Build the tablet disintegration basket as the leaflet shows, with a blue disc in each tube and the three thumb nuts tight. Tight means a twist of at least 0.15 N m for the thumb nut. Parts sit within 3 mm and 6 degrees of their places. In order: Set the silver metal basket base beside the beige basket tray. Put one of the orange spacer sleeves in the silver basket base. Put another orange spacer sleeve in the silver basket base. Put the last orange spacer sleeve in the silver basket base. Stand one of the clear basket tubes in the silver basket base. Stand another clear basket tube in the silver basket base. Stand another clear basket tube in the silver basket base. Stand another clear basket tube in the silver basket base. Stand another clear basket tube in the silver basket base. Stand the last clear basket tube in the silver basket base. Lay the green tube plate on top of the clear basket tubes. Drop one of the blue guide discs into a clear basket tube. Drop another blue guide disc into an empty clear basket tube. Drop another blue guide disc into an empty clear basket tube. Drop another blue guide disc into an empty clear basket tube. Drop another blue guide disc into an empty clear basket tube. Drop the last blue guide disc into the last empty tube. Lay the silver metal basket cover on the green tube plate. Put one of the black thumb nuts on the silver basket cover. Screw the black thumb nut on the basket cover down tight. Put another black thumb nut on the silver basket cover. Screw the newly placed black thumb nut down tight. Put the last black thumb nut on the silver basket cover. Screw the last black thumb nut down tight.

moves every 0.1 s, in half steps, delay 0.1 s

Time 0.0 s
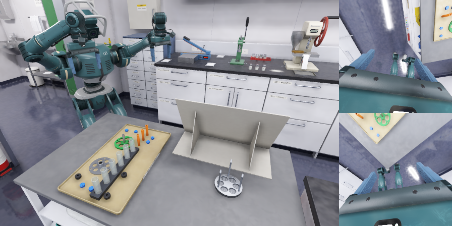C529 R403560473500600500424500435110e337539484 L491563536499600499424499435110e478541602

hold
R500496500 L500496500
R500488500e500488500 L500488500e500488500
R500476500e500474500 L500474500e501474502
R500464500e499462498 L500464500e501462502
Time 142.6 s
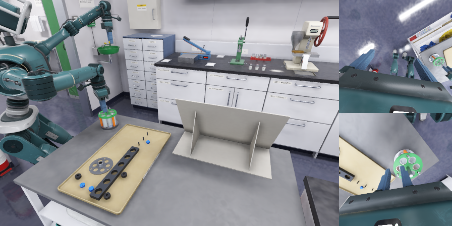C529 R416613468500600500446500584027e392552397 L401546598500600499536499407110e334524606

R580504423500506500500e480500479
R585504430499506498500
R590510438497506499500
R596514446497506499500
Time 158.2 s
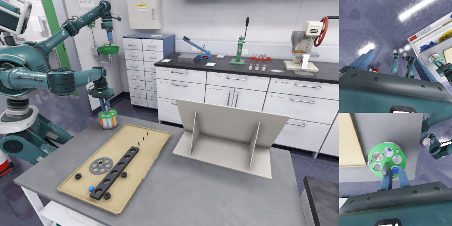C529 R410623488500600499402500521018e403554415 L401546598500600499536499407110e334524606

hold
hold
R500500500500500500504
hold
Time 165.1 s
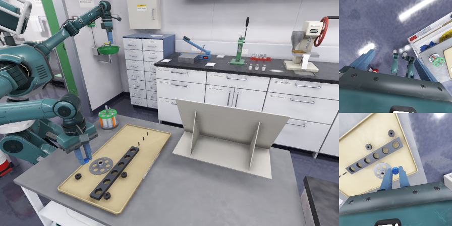C529 R426611378501600500440501420018e351562370 L401546598500600499536499407110e334524606

R494458602500520500500
R494466606500522500500
R493472609501524502500
R492476612501524502500
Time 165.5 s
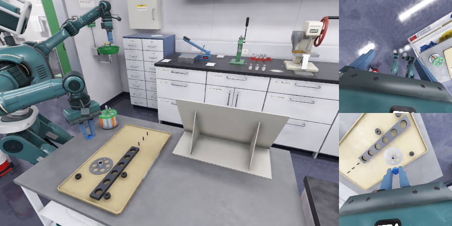C529 R424600402501600500426500432018e357559372 L401546598500600499536499407110e334524606

R491480610501524502500
R491484610502526499500
R494488611502526499500
R492490612501526502500e562476538
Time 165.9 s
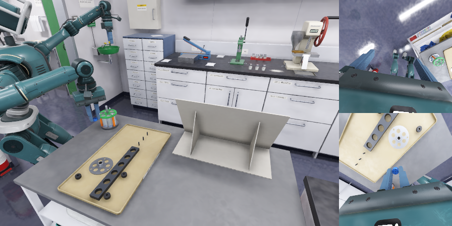C529 R422596426501600500415500447018e368556377 L401546598500600499536499407110e334524606

R492494612501524502500e567472542
R492496612502524499500e565472548
R492500612502524499500
R494500611500524500500
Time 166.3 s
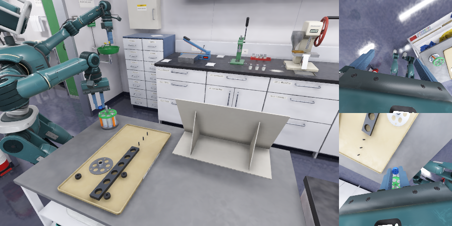C529 R420595450500600500407500463018e383550388 L401546598500600499536499407110e334524606

R492506612501524502500
R492510612502522499500
R492518607502520499500e554480580
R493528605502518499500e551488586
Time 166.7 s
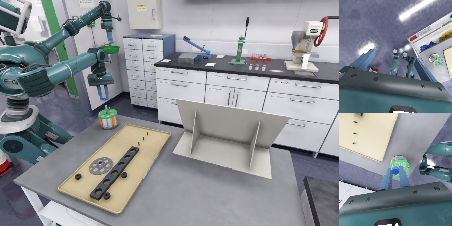C529 R418597473500600499402500479018e397546404 L401546598500600499536499407110e334524606

R495550583500516500500e540506569
R496578545500514500500e524526537
R500582513502512499500e509530509
R500566500
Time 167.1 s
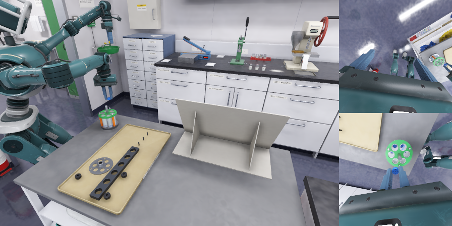C529 R417607488500600499401500489018e402548414 L401546598500600499536499407110e334524606

R499538498502502499500
R499516498
hold
hold
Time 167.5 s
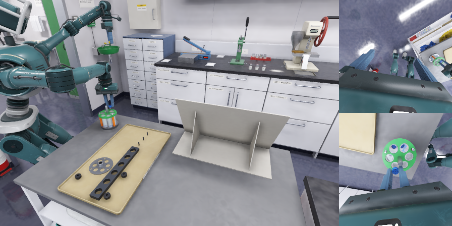C529 R417616488500600500400500493018e403552414 L401546598500600499536499407110e334524606

R500500500
R500506500
R500516500
R500524500
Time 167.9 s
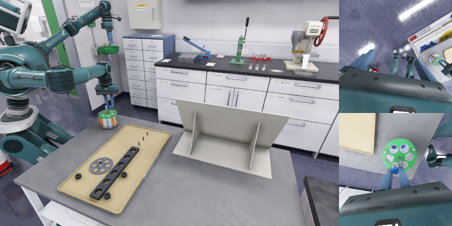C529 R417617488500600500400500492018e403552414 L400546598500600499536499407110e334524606

R500528500
R500526500
R500520500
R500512500
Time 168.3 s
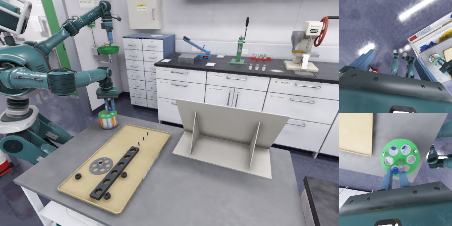C529 R417623488500600500400500493018e403555415 L401546598500600499536499407110e334524606

hold
hold
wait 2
R500500500500500500504
hold
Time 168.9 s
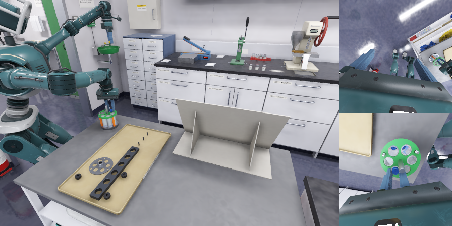C529 R417624488500600500400500492018e403555415 L401546598500600499536499407110e334524606

hold
R500500500500500500497
hold
hold
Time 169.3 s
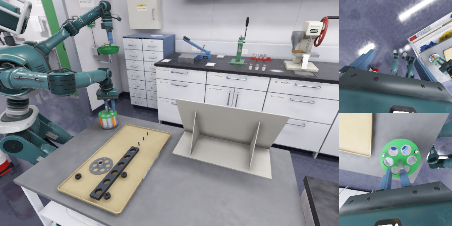C529 R417624488500600500400500493019e403555415 L401546598500600499536499407110e334524606

hold
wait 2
R500486500500500500512
R500468500
R502442499
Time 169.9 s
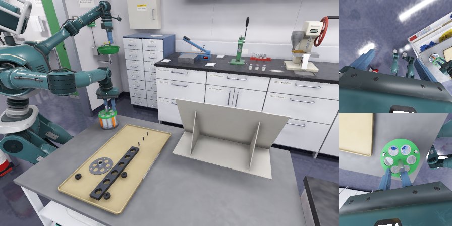C529 R417621488500600500400500492031e403554414 L401546598500600499536499407110e334524606

R499422494
R494416474
R486424451
R479444428e458482431
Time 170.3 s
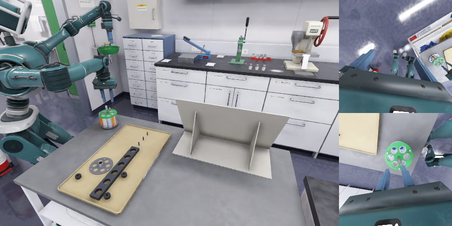C529 R416604482501600500400501493031e399548408 L401546598500600499536499407110e334524606

R475468416e449496423
R475498416e447510426
R479522428
R489534456
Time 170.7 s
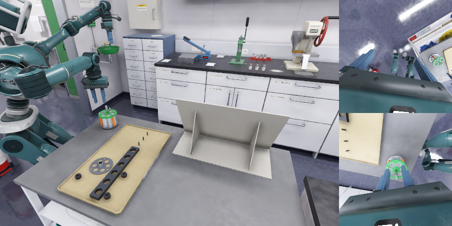C529 R411601467501600500400501492031e391548396 L400546598500600499536499407110e334524606

R497534486
R500522500
hold
hold
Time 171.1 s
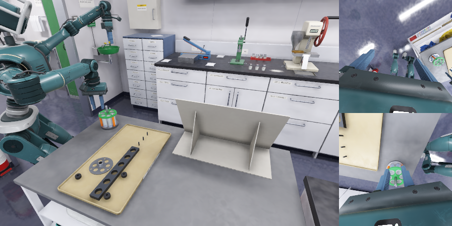C529 R410607463500600500400500492031e387551391 L401546598500600499536499407110e334524606

hold
R504504487
R508510467
R514518439
R520522420
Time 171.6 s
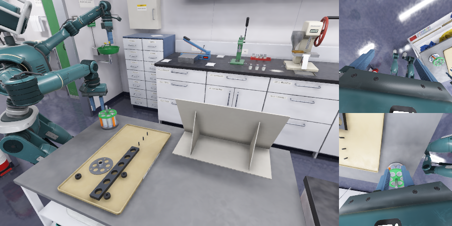C529 R412608459500600500400500492031e383553387 L401546598500600499536499407110e334524606

R523524408500502500500
R523522401
R522522399
R523522401
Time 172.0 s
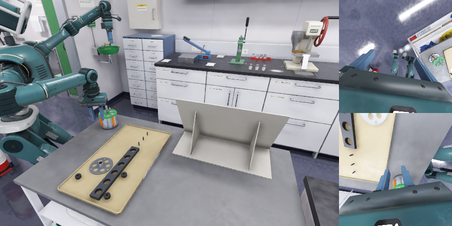C529 R416613441500600500400500493031e372556379 L401546598500600499536499407110e334524606

R523524401
R525524400
R524528402
R523534405
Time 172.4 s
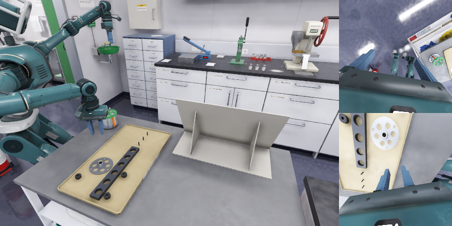C529 R422618417500600500400500493031e360559373 L401546598500600499536499407110e334524606

R520544416
R516552429e493506499
R509550457e501506502
R503540485e505504504
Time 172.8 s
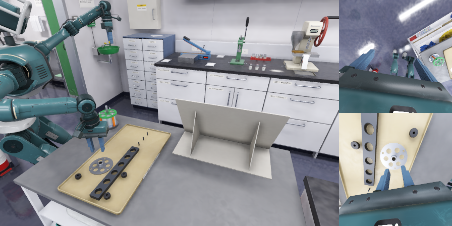C529 R426628400500600500400500493031e357559372 L401546598500600499536499407110e334524606

R500522500e504500503
Re501502502
hold
R500500500
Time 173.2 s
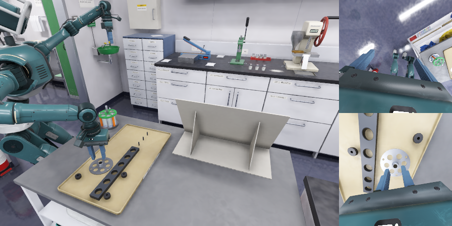C529 R426632400500600500400500493031e358560372 L401546598500600499536499407110e334524606

R500502500
R500514500500502500500
R499528498
R501534497
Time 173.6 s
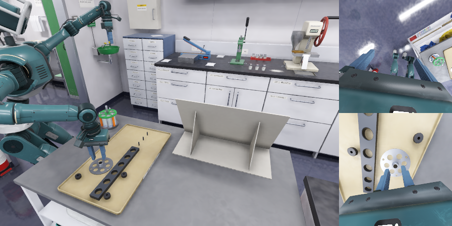C529 R426633400500600500400500494031e358560372 L400546598500600499536499407110e334524606

R502534499
R500530500
R498526501
R500514500
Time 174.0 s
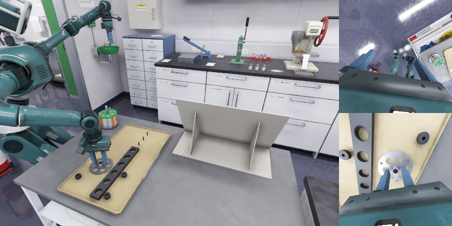C529 R426641400500600500400500494031e361560373 L401546598500600499536499407110e334524606

hold
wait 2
R500500500500500500483
hold
hold
